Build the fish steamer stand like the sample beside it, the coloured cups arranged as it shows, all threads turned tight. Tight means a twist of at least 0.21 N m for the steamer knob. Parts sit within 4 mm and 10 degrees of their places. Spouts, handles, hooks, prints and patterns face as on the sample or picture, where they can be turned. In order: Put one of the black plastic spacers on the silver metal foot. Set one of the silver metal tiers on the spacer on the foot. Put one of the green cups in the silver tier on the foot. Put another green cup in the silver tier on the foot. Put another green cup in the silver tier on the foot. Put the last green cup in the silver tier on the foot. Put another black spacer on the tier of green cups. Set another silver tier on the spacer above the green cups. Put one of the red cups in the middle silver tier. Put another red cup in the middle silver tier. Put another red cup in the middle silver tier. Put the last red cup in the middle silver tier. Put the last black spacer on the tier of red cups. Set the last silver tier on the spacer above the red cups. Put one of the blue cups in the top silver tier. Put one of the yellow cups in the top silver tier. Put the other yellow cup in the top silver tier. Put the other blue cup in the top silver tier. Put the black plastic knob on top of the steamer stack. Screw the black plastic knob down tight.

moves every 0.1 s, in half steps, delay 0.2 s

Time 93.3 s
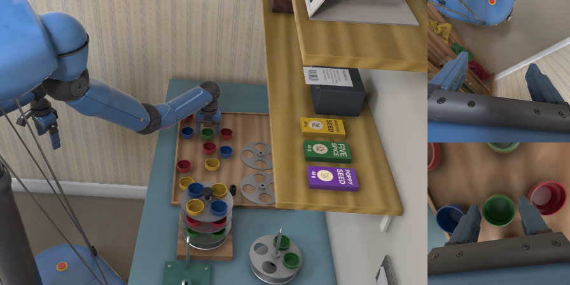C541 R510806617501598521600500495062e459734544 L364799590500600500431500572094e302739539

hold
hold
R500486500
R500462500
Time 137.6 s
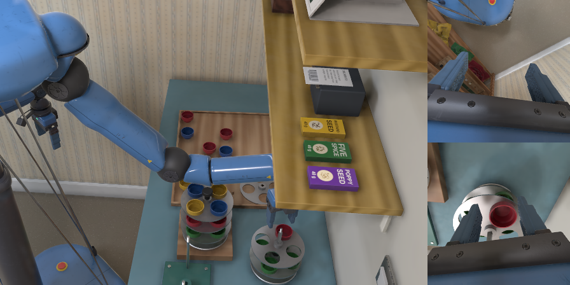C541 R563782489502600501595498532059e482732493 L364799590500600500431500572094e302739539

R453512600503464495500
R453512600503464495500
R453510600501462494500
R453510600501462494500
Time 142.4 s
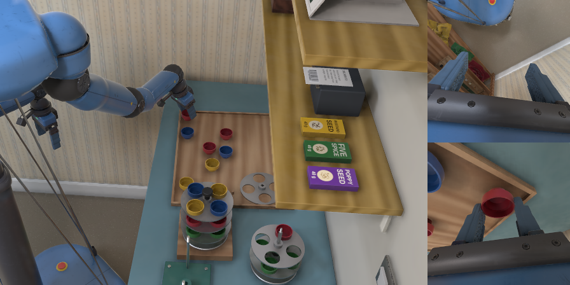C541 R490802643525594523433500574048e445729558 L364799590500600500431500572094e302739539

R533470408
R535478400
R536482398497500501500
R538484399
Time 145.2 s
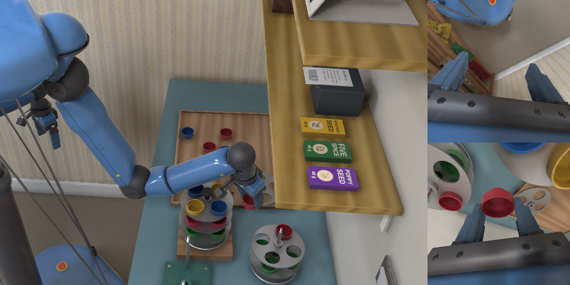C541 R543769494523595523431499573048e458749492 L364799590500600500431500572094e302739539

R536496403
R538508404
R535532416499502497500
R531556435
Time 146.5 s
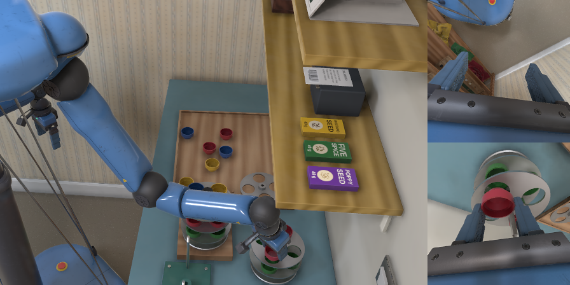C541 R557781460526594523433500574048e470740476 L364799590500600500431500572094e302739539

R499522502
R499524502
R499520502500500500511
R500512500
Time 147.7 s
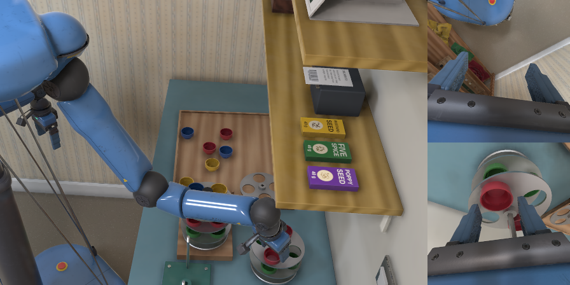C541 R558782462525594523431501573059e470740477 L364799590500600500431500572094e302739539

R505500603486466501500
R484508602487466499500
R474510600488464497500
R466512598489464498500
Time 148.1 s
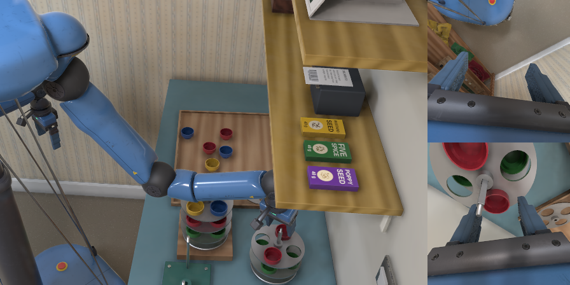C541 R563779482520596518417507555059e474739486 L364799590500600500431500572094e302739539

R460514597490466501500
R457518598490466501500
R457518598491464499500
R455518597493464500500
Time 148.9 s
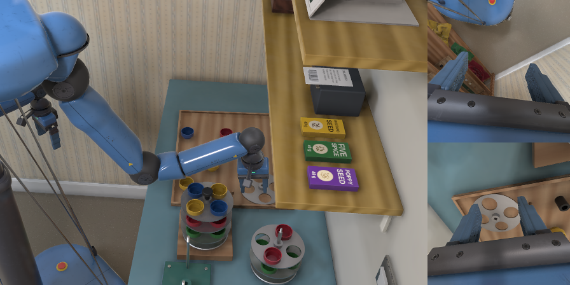C541 R546786526513599511401512503059e462747505 L364799590500600500431500572094e302739539

R453518596494466503500
R453518596494466503500
R453516596494464503500
R453516596494464503500
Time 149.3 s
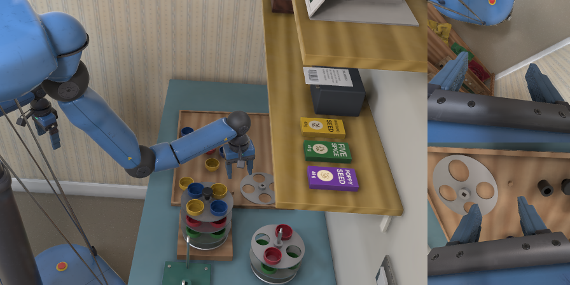C541 R535790547509599507403510476059e458748512 L364799590500600500431500572094e302739539

R454518594495466504500
R454516594495466504500
R453516596496466502500
R454516594498466503500
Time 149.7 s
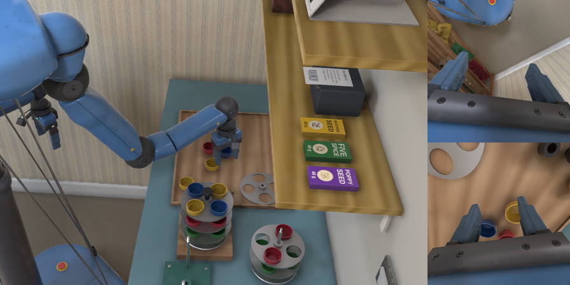C541 R525794568505600504413506450059e456746522 L364799590500600500431500572094e302739539

R457516586497468505500
R467510569498474503500
R477506547499482502500
R489504523499492502500
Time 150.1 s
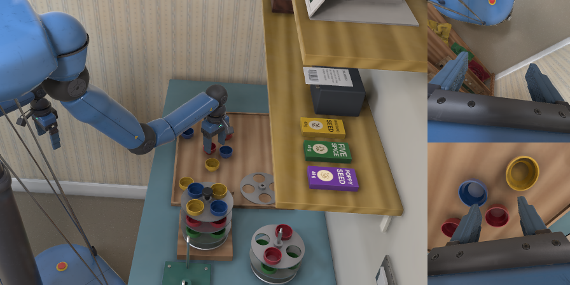C541 R514798589501600501429501430059e457742532 L364799590500600500431500572094e302739539

hold
hold
hold
hold
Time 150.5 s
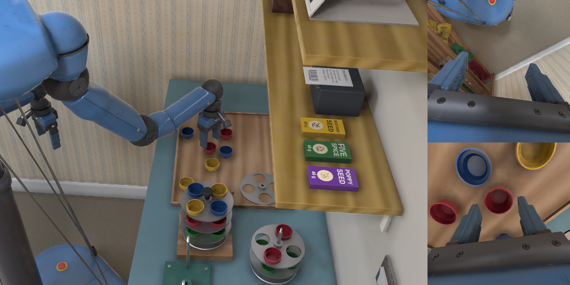C541 R511799595500600500435500424059e457739537 L364799590500600500431500572094e302739539

R500514500
R500530500
R500534500
R500530500
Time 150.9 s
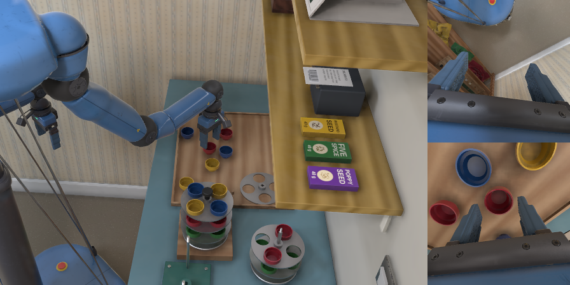C541 R511800595500600500435500424059e457739537 L364799590500600500431500572094e302739539

R500516500
R500504500
hold
R500500500500500500483
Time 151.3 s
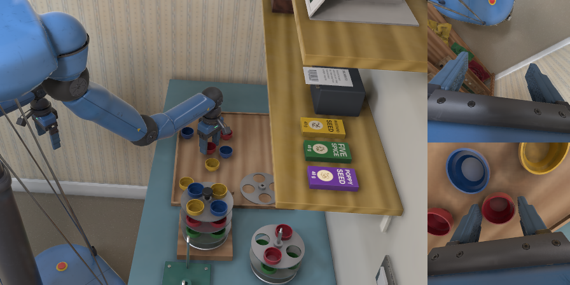C541 R511806595500600500435500424059e457739537 L364799590500600500431500572094e302739539

hold
hold
hold
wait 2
R500486500
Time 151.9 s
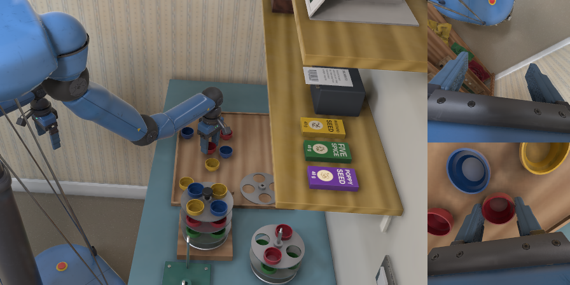C541 R511806595500600500435500424050e457739537 L364799590500600500431500572094e302739539

R500464500
R510446487500498500500
R527438462
R544444440500496500500
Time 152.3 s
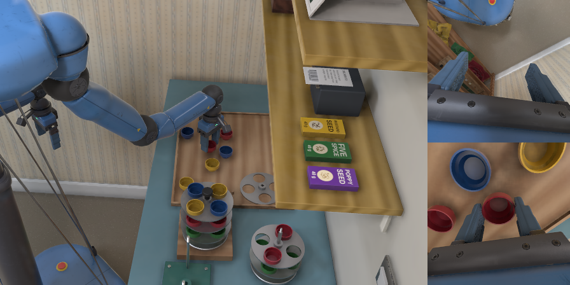C541 R512803595500600500435500424050e457739537 L364799590500600500431500572094e302739539

R555462426
R559476419499496502500
R562480418500494500500
R565482417
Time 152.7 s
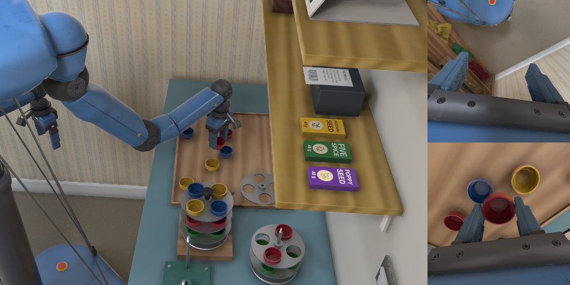C541 R520791583500600500437500423050e460740531 L364799590501600500431500572094e302739539

R562482418498496499500
R562480418498496499500
R562482418500496500500
R562482418500494500500
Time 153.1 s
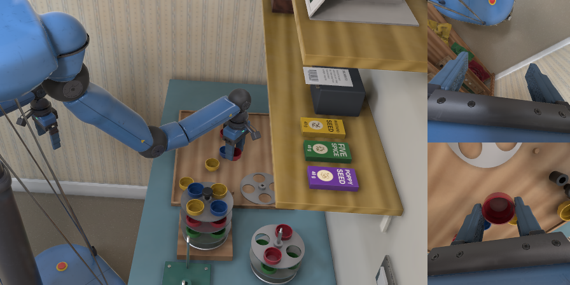C541 R534787565500600500440500420050e466740524 L364799590500600500431500572094e302739539

R562482418
R562480418500496500500
R560480417500496500500
R558482416498496499500
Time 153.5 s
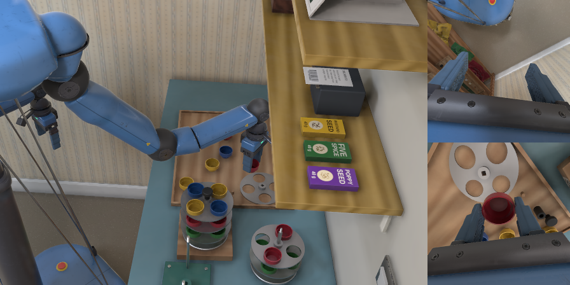C541 R548783547500600500443500418050e475736518 L364799590500600500431500572094e302739539

R556484412498496499500
R552484410500494500500
R546484409
R541486406501496498500
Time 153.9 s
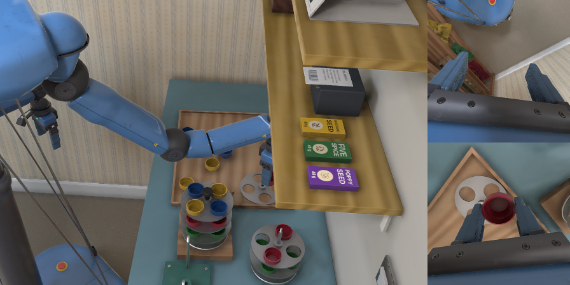C541 R561780528500600500445500416050e484729511 L364799590500600500431500572094e302739539

R534488402
R526492400498496499500
R517494399498496499500
R508498398500496500500
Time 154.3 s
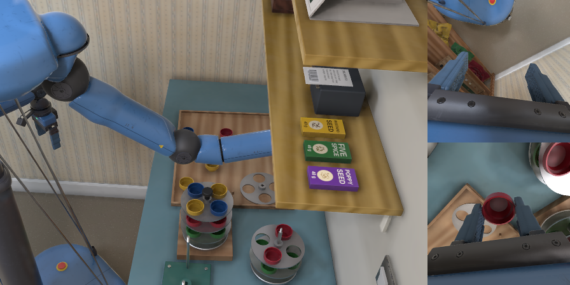C541 R571777507500600501448501415050e491723501 L364799590500600500431500572094e302739539

R500500396
R498506397500496500500
R495514402500492500500
R496518419498492499500
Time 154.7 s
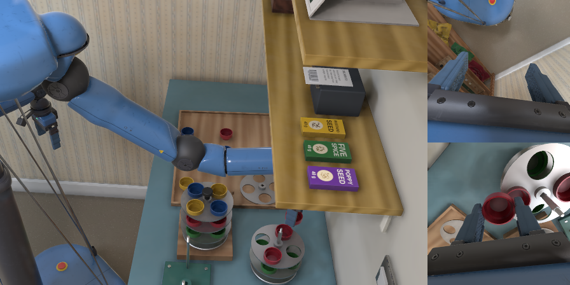C541 R573776484500600501450501413050e494719490 L364799590500600500431500572094e302739539

R496522447498492499500
R497520473497492501500
hold
hold
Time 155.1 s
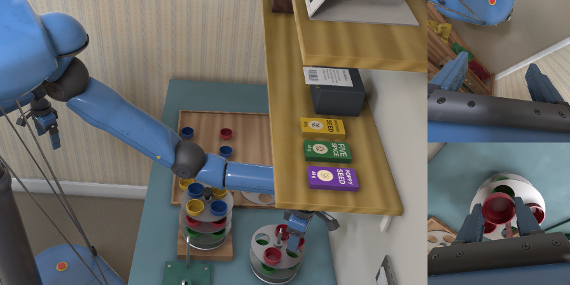C541 R572780466500600501456501410050e494717481 L364799590500600500431500572094e302739539

hold
hold
R501510498
R501522498
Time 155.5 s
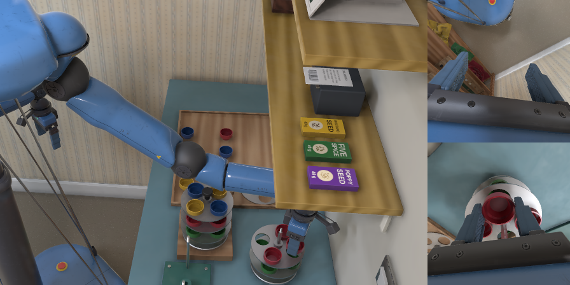C541 R572782465500600500457499410050e494716481 L364799590500600500431500572094e302739539

R500524500
R500520500501500498510
R500512500501500498509
hold
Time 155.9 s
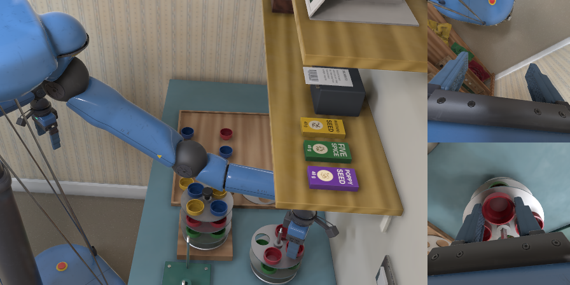C541 R572786465500600500457500410050e495715481 L364799590500600500431500572094e302739539

hold
hold
hold
R499496502
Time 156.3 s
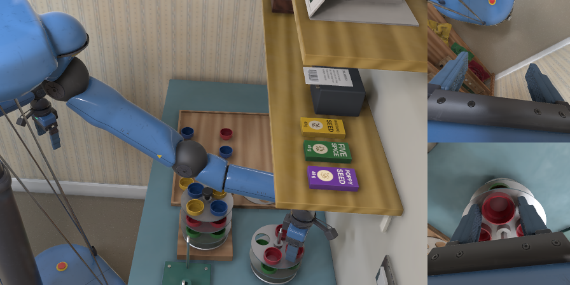C541 R572787465500600500457500410059e495715481 L364799590500600500431500572094e302739539

R501478510
R503462523500498500500
R509464556501492498500
R515476590502488497500
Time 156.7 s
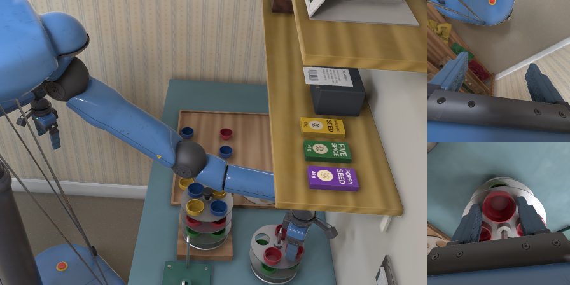C541 R572785465500600500457500410059e495716481 L364799590500600500431500572094e302739539

R517486605501486494500
R517488610501486494503
R514492610501486494500
R509494607502486492500
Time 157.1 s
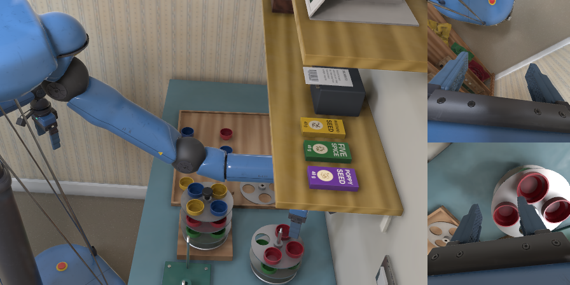C541 R575779483503600501465502406059e494719489 L364799590500600500431500572094e302739539

R499498608502484492500
R492500609501484494500
R483504608501486494500
R475510606501486494500
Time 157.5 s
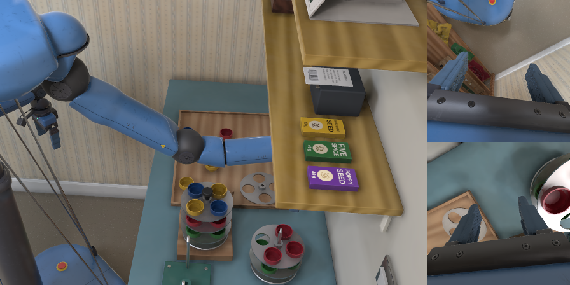C541 R577778507508600503476505403062e492721501 L364799590500600500431500572094e302739539

R469512605501484494500
R464514602502484492500
R459516599501484491500
R457518598500486493500
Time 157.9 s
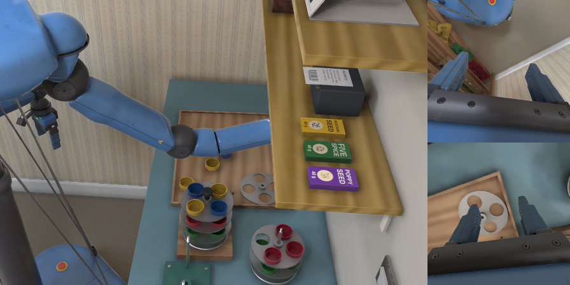C541 R572780531513599504488506401062e487726511 L364799590500600500431500572094e302739539

R454518598500486493500
R451520596500484493500
R452520595500484493500
R452520595501486494500
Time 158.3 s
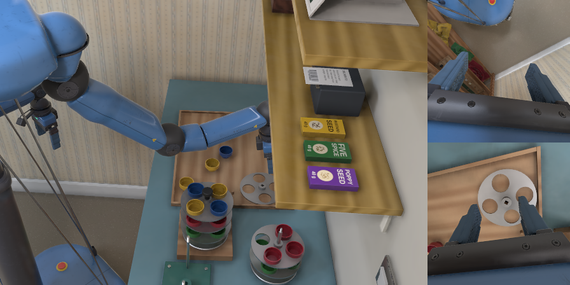C541 R562784553518598506499506400062e478733520 L364799590500600500431500572094e302739539

R449520595501486494500
R450520594500486493500
R452520595498486492500
R451520596498486492500
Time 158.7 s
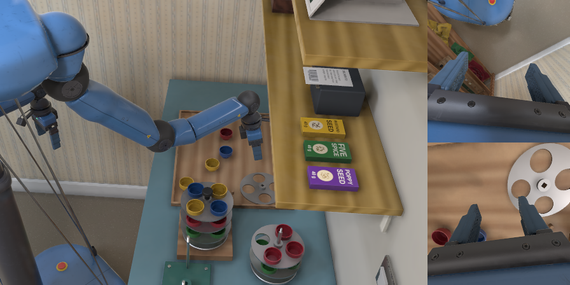C541 R553788572522597508510506401062e470736528 L364799590500600500431500572094e302739539

R451518596500484493500
R452518595500484493500
R451520592498486492500
R454518587500488493500
